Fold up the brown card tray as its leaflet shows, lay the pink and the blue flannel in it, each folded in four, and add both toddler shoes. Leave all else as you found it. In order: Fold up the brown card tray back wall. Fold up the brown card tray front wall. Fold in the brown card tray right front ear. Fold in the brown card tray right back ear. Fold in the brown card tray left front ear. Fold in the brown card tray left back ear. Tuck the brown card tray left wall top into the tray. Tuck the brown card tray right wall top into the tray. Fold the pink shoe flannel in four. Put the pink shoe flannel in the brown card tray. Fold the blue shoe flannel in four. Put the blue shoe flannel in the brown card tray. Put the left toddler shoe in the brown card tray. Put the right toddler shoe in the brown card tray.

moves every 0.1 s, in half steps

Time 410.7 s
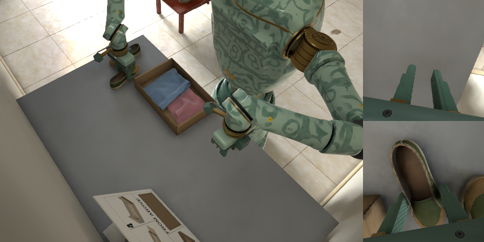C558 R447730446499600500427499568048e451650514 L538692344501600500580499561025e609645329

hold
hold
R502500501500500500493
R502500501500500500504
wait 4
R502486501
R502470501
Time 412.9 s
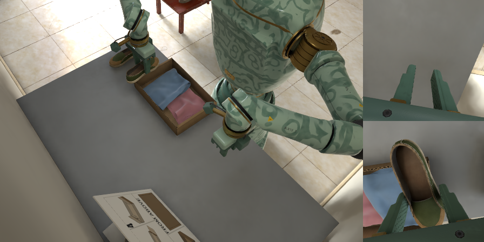C558 R470707434500600501432499573048e451639504 L538692344501600500580499561025e609645329

R555502464500504500500
R556500463500504500500
R556500463498504499500
R556500463498504499500
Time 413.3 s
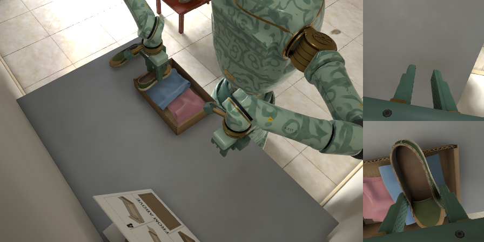C558 R482707425500600500434500575048e452640492 L538692344501600500580499561025e609645329

R555500464498506499500
R555500464500506500500
R556502463500504500500
R555502464500504500500
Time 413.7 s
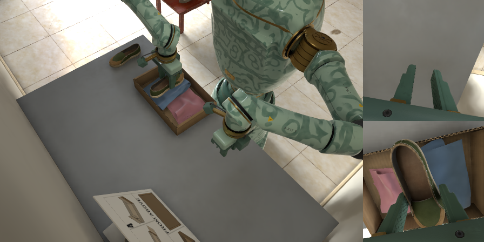C558 R493708417499600501437499578048e455640479 L538692344501600500580499561025e609645329

R556500463498504499500
R555500464498504499500
R550510465498504499500
R543522467
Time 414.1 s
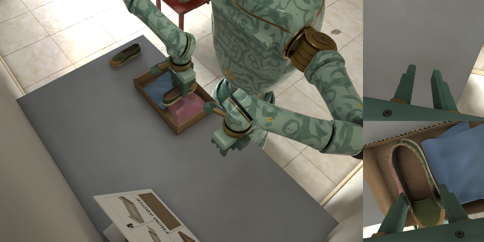C558 R504710410500600500439500580048e460642467 L538692344501600500580499561025e609645329

R532526474
R522522481
R510512493
hold
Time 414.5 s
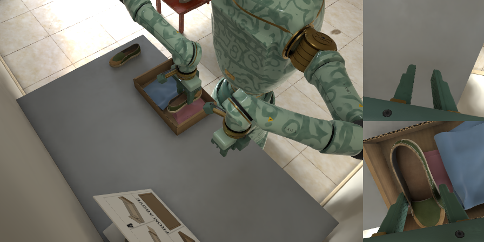C558 R508714406500600500439500579048e463645461 L538692344501600500580499561025e609645329

hold
R500498500
R500500500
R500506500
R500512500
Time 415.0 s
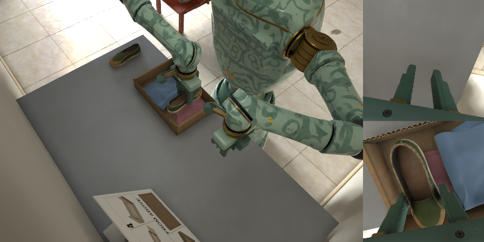C558 R508714406500600500439500579048e463645461 L538692344501600500580499561025e609645329

R500520500500502500500
R500526500
R500530500
R502528501
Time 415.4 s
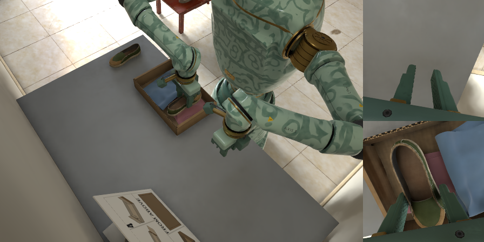C558 R508720406500600500440500580048e463648461 L538692344501600500580499561025e609645329

R502522501
R500516500
R500508500
R502502501
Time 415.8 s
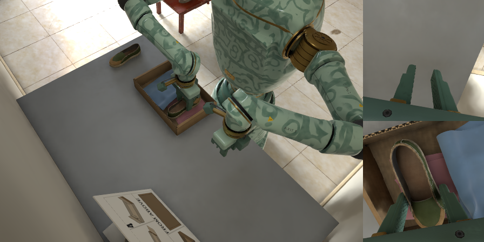C558 R508724406500600500440500580048e463651460 L538692344501600500580499561025e609645329

hold
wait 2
R502502501
R500504500
R500504500
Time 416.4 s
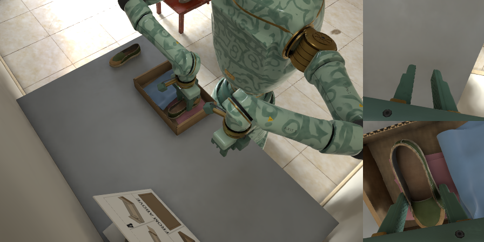C558 R508724406500600500440500580048e463651460 L538692344501600500580499561025e609645329

R502504501
R502506501
R500506500
R500506500
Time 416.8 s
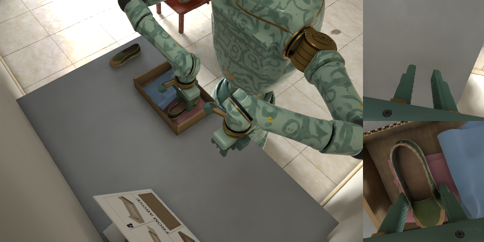C558 R508726406500600500440500580048e463652460 L538692344501600500580499561025e609645329

R500504500
R500504503
R500506503
R500506500
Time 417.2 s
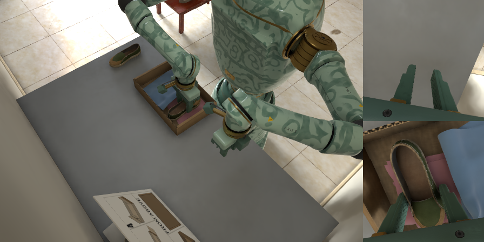C558 R508727406500600500440500580048e463653460 L538692344501600500580499561025e609645329

R500506500
R502506501
R502498501
hold
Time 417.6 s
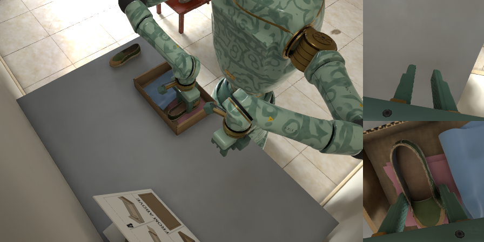C558 R508727406500600500440500580048e463653460 L538692344501600500580499561025e609645329

hold
hold
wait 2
R499500502500500500517
hold
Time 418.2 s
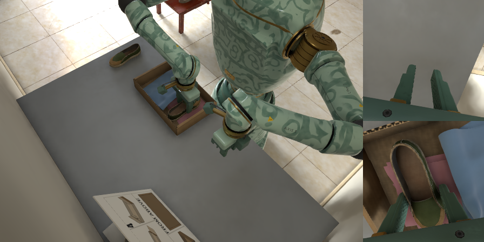C558 R508728406500600500440500580055e463653460 L538692344501600500580499561025e609645329

hold
hold
R502498501
R502496501
R502492501
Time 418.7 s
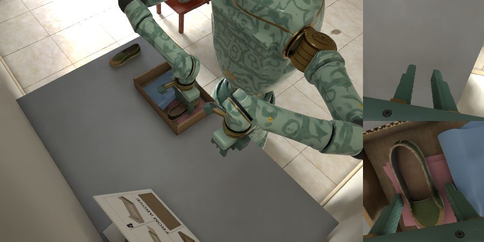C558 R508727406500600500440500580065e463653460 L538692344501600500580499561025e609645329

R502478501
R500462500
R500442500
R502432501
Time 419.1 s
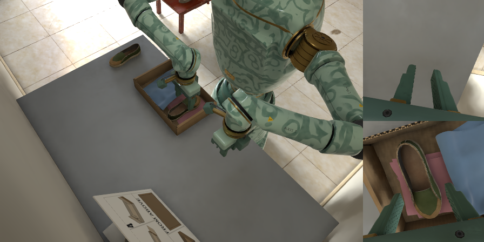C558 R508718406500600500440500580065e463648461 L538692344501600500580499561025e609645329

R502450501502500501500
hold
hold
hold
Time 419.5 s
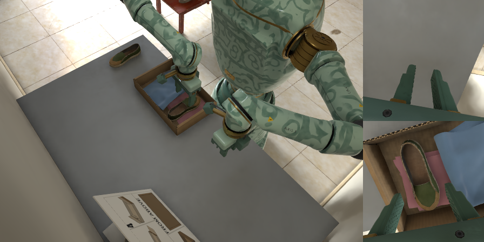C558 R508714406500600501440499580065e463644461 L538692344501600500580499561025e609645329

R490490513500500500507
R478480526
R461472541
R450472555
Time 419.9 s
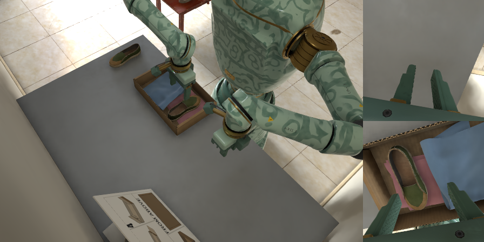C558 R502710412500600500440500580072e460642467 L538692344501600500580499561025e609645329

R441482563
R439494566
R437500565
R436502567
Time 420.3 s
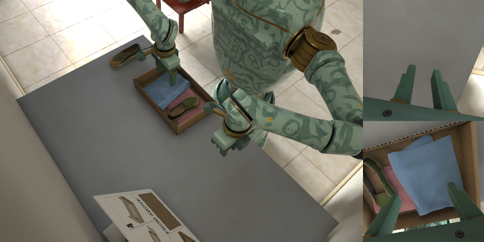C558 R489708426500600500440500580072e454639485 L538692344501600500580499561025e609645329

R436502567
R436500567
R437500565
R437500565
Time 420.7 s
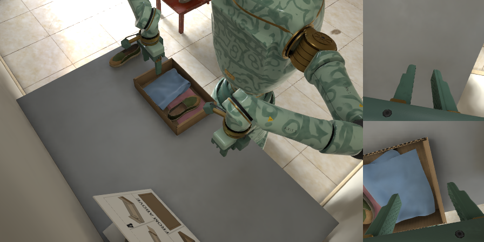C558 R475708440500600500440500580072e451639505 L538692344501600500580499561025e609645329

R437500565
R437500565
R437502565
R436502567
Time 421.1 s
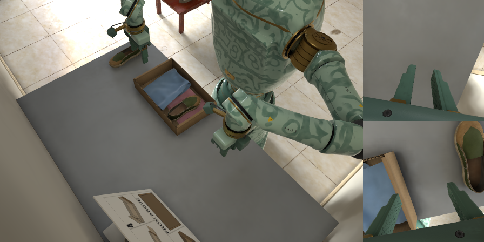C558 R462709454500600500440500580072e454641523 L538692344501600500580499561025e609645329

R436500567
R437504565
R442524559
R451544551
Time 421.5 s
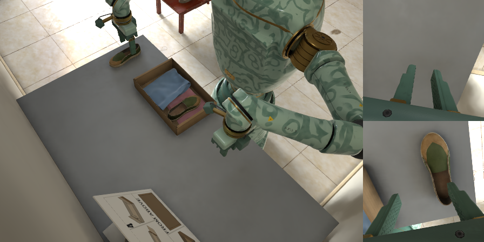C558 R450712467500600500440500580072e458644536 L538692344501600500580499561025e609645329

R461546541
R474532528
R486518515
R496506505499500502500
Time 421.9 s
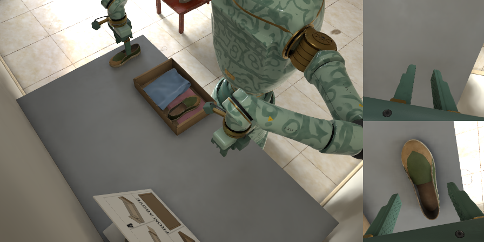C558 R445718472500600501440499580072e460648541 L538692344501600500580499561025e609645329

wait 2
R500498500
hold
R500502500
R502510501
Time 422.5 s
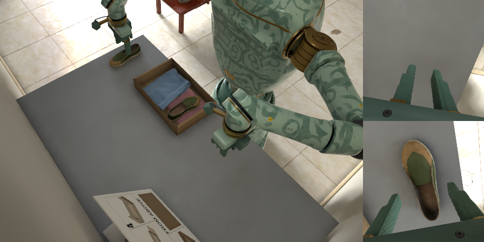C558 R445719472500600500440500580072e460648541 L538692344501600500580499561025e609645329

R502520501
R502528501500498500500
R499532502500496500500
R500534503
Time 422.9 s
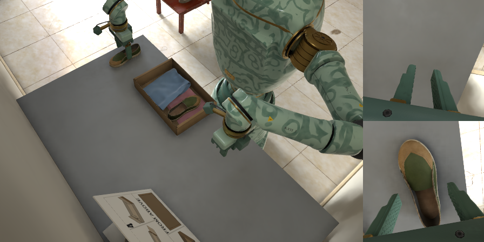C558 R445725472500600501439499579072e460650540 L538692344501600500580499561025e609645329

R502530501
R502524501500498500500
R502514501
hold
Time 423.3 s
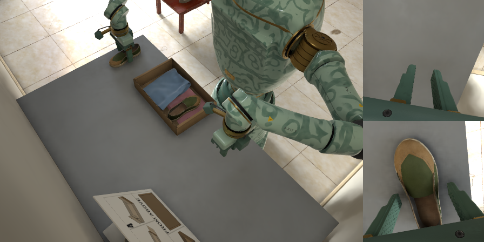C558 R445730472500600501438499578072e459651539 L538692344501600500580499561025e609645329

hold
hold
R500500500499500502493
hold
R500498500500500500493
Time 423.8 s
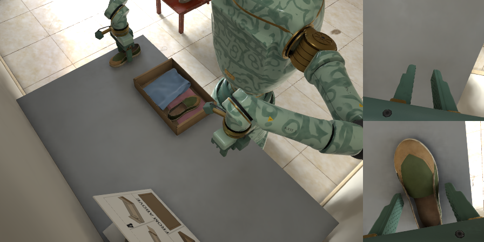C558 R445730472499600500438499578065e459651539 L538692344501600500580499561025e609645329

hold
R500498500500500500493
R502500501
R502500501500500500493
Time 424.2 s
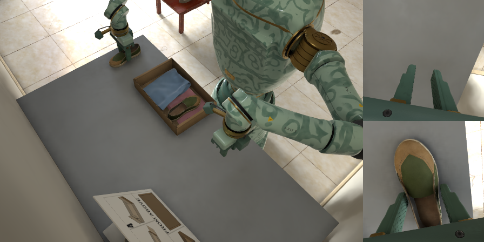C558 R445730472500600500438500578051e459651539 L538692344501600500580499561025e609645329

hold
R500500500500500500493
hold
hold
hold
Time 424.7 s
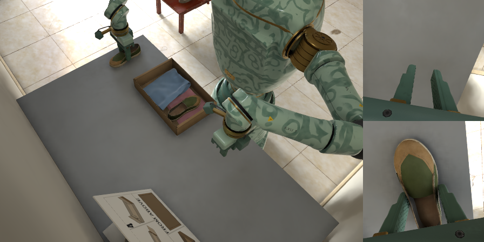C558 R445730472500600500438500578045e459651539 L538692344501600500580499561025e609645329

R502486501
R502470501
R507452498
R512440494
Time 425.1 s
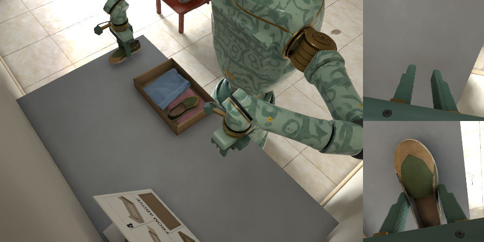C558 R446723472499600500438500578045e460650540 L538692344501600500580499561025e609645329

R515434491
R519436489
R526452480
R536466470
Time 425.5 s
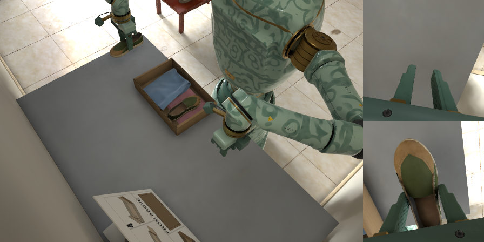C558 R450711468499600500438499578045e460646540 L538692344501600500580499561025e609645329

R542476462e486480469
R546482460e485480463
R547488458e485482461
R550490455
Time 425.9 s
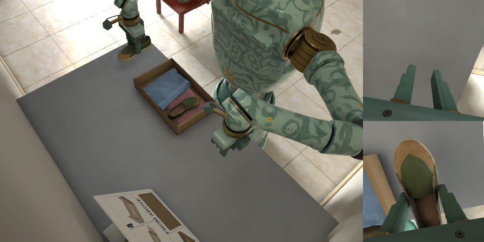C558 R460708459499600501438499579045e457642532 L538691344501600500580499561025e609646329

R550496455
R550500455
R549502457
R550502455
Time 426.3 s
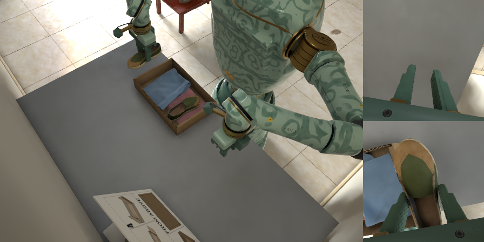C558 R470708450499600501438499578045e453640520 L538692344501600500580499561025e609645329

R547500455
R547500455
R547502455
R547504455
